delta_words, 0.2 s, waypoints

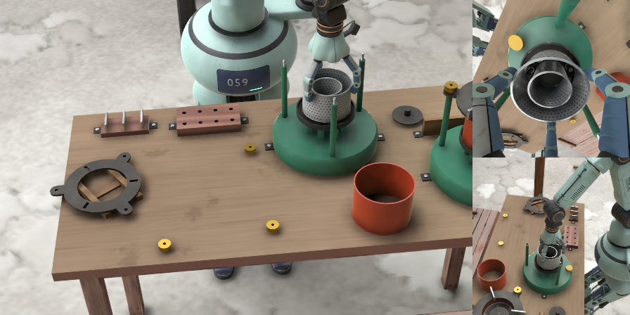R 163 1107 1520, -1 100 -1, 24 0 -97, 112, tips 0 -66 147, 55 31 147, -55 32 147. Base. Camera 1289, -3 66 75, 100 5 0

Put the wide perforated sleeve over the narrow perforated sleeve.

R down 7 tipaway 0 close 15t500512501i485491501m515491501
